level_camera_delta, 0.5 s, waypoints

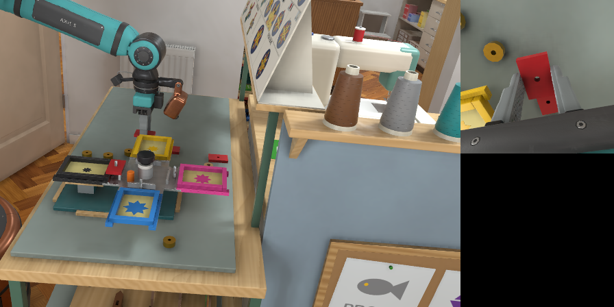R -173 554 1148, 0 100 0, 3 0 100, 33. Camera 620, 5 46 89, 99 -11 0

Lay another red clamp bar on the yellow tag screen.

R529437367500496500490
